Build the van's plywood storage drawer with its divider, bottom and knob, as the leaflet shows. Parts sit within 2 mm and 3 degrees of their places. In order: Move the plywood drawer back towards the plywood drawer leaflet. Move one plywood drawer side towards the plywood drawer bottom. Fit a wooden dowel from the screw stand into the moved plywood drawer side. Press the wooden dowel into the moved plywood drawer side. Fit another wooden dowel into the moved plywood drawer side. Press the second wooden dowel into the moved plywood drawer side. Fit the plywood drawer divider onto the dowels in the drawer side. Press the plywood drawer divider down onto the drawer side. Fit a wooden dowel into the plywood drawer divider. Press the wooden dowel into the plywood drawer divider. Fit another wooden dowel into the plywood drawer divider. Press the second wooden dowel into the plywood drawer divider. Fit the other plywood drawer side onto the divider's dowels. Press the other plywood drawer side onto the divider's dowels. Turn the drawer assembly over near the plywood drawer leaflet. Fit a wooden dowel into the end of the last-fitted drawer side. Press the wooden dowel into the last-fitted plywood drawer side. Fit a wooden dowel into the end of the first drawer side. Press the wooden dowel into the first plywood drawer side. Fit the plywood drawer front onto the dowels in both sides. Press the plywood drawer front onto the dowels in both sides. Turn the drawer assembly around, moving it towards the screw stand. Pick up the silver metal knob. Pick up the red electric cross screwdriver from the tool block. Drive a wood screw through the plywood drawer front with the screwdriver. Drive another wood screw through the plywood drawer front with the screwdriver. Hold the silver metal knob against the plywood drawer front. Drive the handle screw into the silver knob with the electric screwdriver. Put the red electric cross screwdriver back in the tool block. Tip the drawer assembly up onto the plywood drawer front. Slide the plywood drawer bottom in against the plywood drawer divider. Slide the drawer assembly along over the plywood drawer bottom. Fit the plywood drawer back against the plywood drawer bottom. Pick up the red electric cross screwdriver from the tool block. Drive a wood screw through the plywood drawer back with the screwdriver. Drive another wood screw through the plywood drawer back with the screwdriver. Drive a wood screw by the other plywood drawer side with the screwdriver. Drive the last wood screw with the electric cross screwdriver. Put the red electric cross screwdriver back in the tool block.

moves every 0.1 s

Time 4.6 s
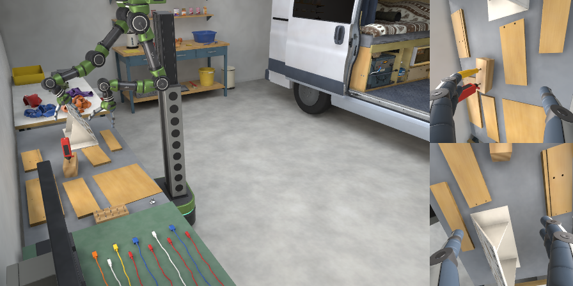C526 R265701769500600500406500465126t500425646i512574647m488574647e306619822 L327701743455588483582548531126t500575645i512426647m488426647e419648778

R501499501 L501499501t500499500i500501500m500501500
R500498496499503503500 Lt500495502i500504502m500504502
R499496487497508507500 Lt500480506i500516505m500516505
R499496480494513512500 Lt500493503i500506502m500506502
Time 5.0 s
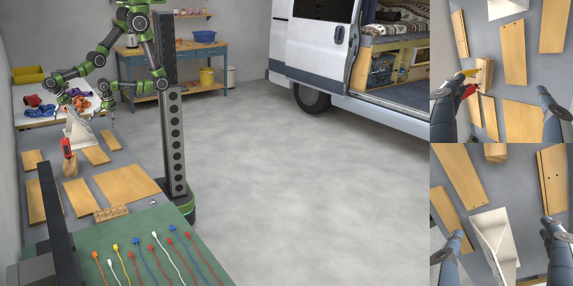C526 R264700767495600498405495470126t500425646i512574647m488574647e307621822 L327701743455588483582548531113t500564649i512434650m488434650e419648778

R499496477490518516500 Lt500481504i500515503m500515503
R503497489485519517500 Lt500509496i500494497m500494497
R509496506481517516500 Lt500496500i500502500m500502500
R516494524478514513500 Lt500512496i500492497m500492497
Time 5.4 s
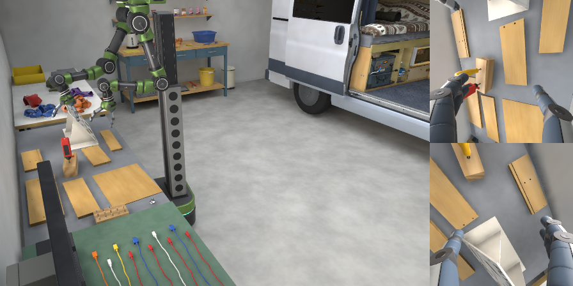C526 R264700762477596487404475491126t500425646i512574647m488574647e319633832 L327701743455588483582548531110t500563649i512436649m488436649e419648778

R522485539475512509500 Lt500508497i500494498m500494498
R528477549473511505500
R530474560474508504500
R529477568477506504500 Li500498499m500498499
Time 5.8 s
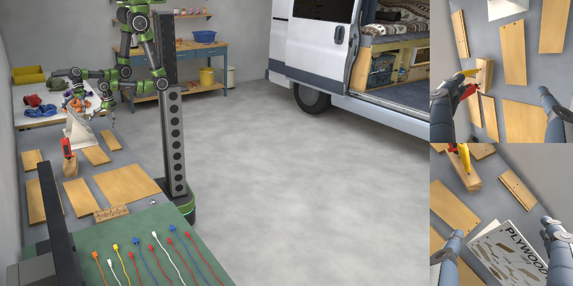C526 R274692780464584460407468515126t500425646i512574647m488574647e339648857 L327701744455588483582548531123t500571646i512430647m488430647e418648778

R529479572481503505500
R529480572484502507500
R528479566488503507500
R525481557492504507500
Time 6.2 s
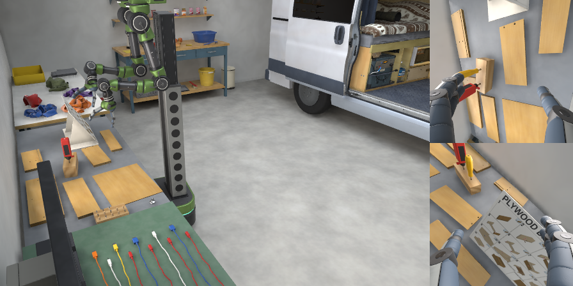C526 R283684804457573447410465525126t500425646i512574647m488574647e364651877 L327701744455588483582548531125t500571646i512429647m488429647e418648778

R520484543495504505500
R514489530498503503500
R507494517499502502500 L500500500
R503497509
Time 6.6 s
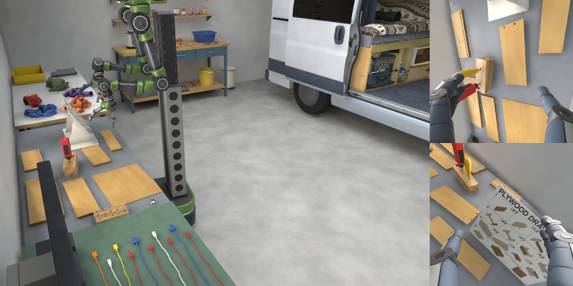C526 R287680814452569446412462529126t500425646i512574647m488574647e377648881 L327701744455588483582548531125t500571646i512429647m488429647e418648778

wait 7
L501499501
hold
hold
L501500500
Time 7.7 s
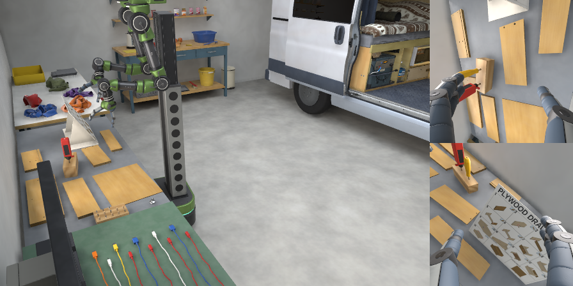C526 R288680815452569446412462530126t500425646i512574647m488574647e378648881 L327701744455588483582548531125t500571646i512429647m488429647e418648778

hold
hold
B501504501
B504512502
B507521504
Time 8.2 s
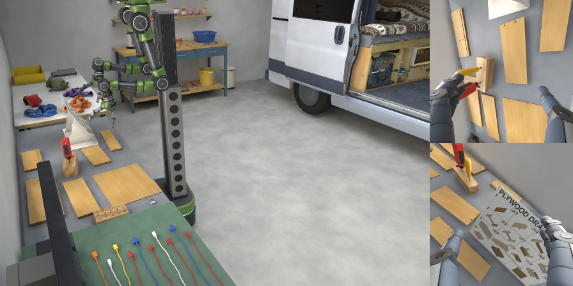C526 R288680812452569445412462529126t500425646i512574647m488574647e378648879 L328700741455588483582548531125t500571646i512429647m488429647e419648776

B510529506
B512537507
B514544508
B516550509
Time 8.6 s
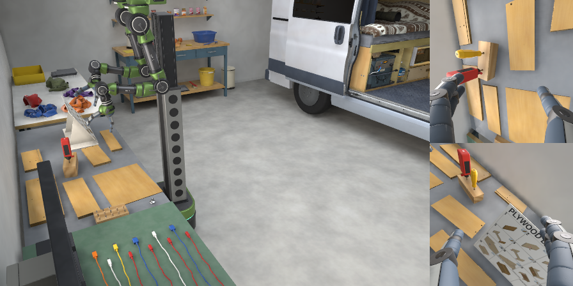C526 R289680790453569445412462527126t500425646i512574647m488574647e378648862 L331701720456588482581548533125t500571646i512429647m488429647e420648760

B518554510
B519558511
B520562512
B520564513
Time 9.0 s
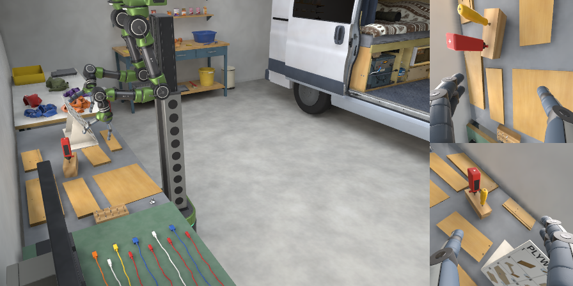C526 R292680759455569443411462524126t500425646i512574647m488574647e378648835 L336700691456588480580548536125t500571646i512429647m488429647e424648734

B520564512
B520564512
B520563512
B520560512
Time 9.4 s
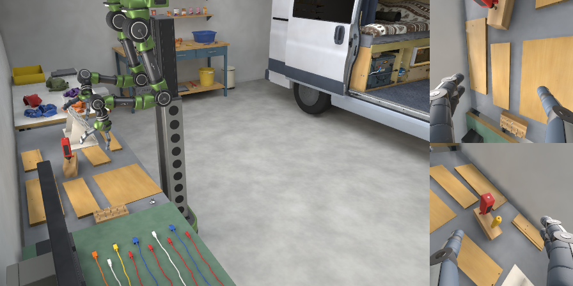C526 R296680729457569442410462521126t500425646i512574647m488574647e380648805 L342701663457588479579548539125t500571646i512429647m488429647e429648706

B519556511
B517551510
B514545508
B512538507
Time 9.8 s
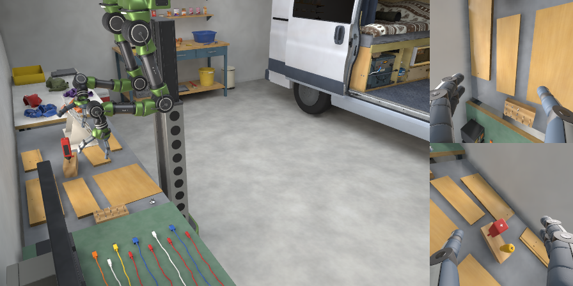C526 R300680699459569441409462518126t500425646i512574647m488574647e382648780 L349701634458588478578548541125t500571646i512429647m488429647e434648683

B510531506
B508524505
B505516503
hold
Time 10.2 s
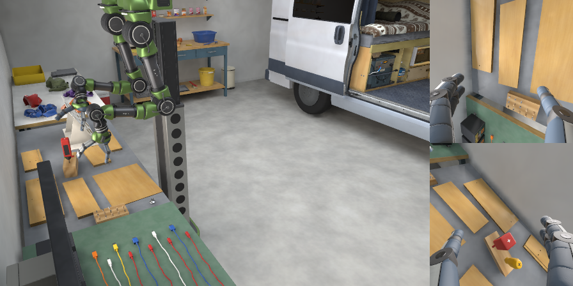C526 R303680689460569440409462517126t500425646i512574647m488574647e383648768 L352701624458588477577548542125t500571646i512429647m488429647e437648672

hold
hold
hold
hold
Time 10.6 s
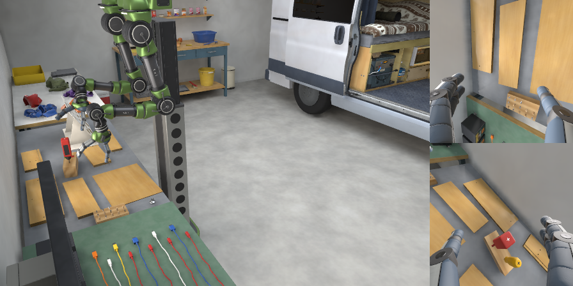C526 R302680690460569440409462517126t500425646i512574647m488574647e383648768 L352700626458588477577548542125t500571646i512429647m488429647e437648672

hold
L499503499499506499500
L496506500497512499500
L493510502495520498500
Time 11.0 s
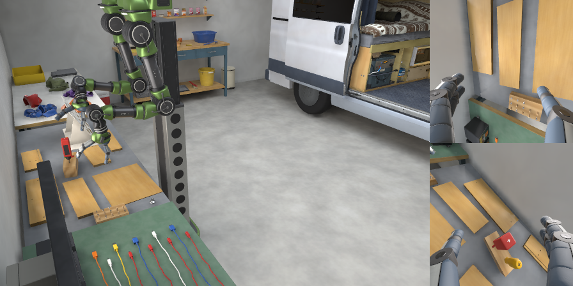C526 R302680689460569440409462517126t500425646i512574647m488574647e383648768 L351702625457588479580548537125t500571646i512429647m488429647e437648671

L491514504494526497500
L489515504493531496500
L489517504493532495500
L489517503493533495500
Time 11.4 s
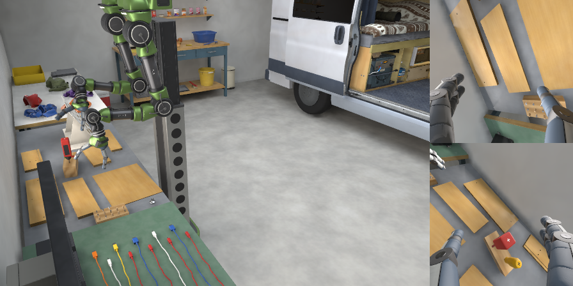C526 R302680690460569440409462517126t500425646i512574647m488574647e383648768 L347708626455589488589545499125t500571646i512429647m488429647e435648669

L489517503493533496500
L488516503493533496500
L489517503492533496500
L489517504492533496500
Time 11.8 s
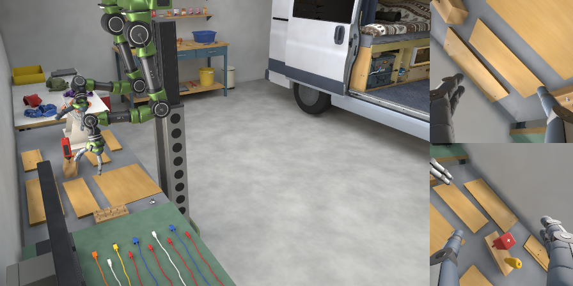C526 R302680690460569440409462517126t500425646i512574647m488574647e383648768 L343714628457591499583538459125t500571646i512429647m488429647e432649666

L489517504492533496500
L488516504493533496500
L488516503493533496500
L488517503493532496500
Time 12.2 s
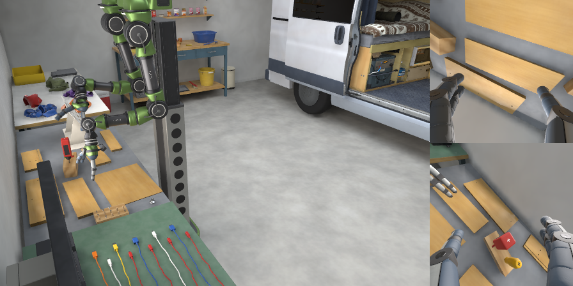C526 R302680690460569440409462517126t500425646i512574647m488574647e383648768 L338720629463593507561529426125t500571646i512429647m488429647e430650664

L488517504493532496500
L488517504492533496500
L488516504492533496500
L488516504493533496500
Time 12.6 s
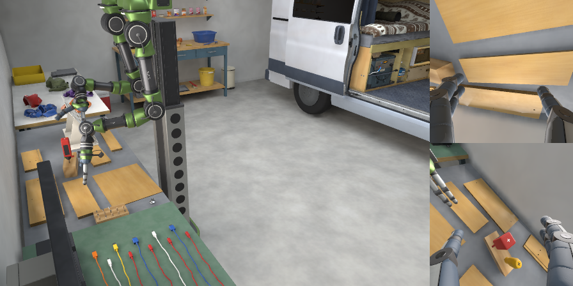C526 R302680690460569440409462517126t500425646i512574647m488574647e383648768 L334726630472595511528519406125t500571646i512429647m488429647e426650663

L488516504493533497500
L488517504493533497500
L488516504492533497500
L488516504492532496500
